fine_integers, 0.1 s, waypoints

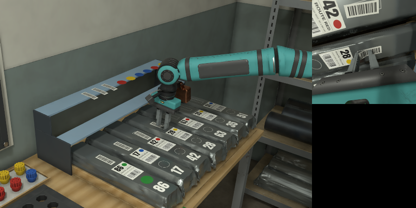R 833 69 84, 6 -2 -100, 95 -30 6, 26. Camera 509 1312 782, 25 -87 -43, -95 -30 5
83257,6920,8381,24930,18241,559,2564

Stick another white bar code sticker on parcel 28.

83168,6925,7987,25612,18762,-327,2558
